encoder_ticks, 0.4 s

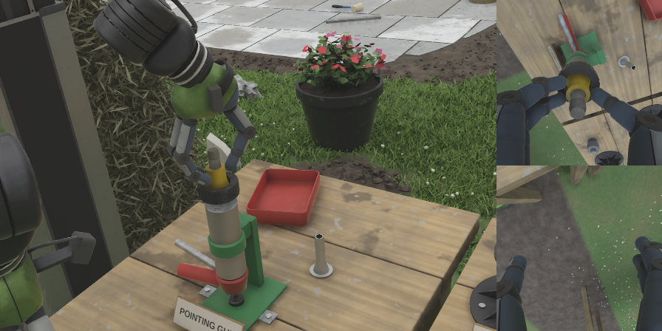R joints 18 43 35 -4 -112 -7, 611 -400 225, 8 -2 -100, 98 -20 8, 126, tips 0 -75 146, 12 74 147, -12 74 147. L joints -39 24 70 -39 -104 -80, 521 -53 254, 0 0 -100, 38 92 0, 28, tips 0 22 142, 12 -23 144, -12 -23 144. Torso joints 834. Camera 1039 -525 640, -61 63 -48, 75 65 -11
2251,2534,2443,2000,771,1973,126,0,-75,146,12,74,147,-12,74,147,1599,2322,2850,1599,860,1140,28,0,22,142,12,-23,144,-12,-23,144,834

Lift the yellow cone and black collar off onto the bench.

2251,2535,2442,2000,771,1973,126,0,-75,146,12,74,147,-12,74,147,1599,2251,2966,1612,1042,848,39,0,29,147,12,-27,147,-12,-27,147,834
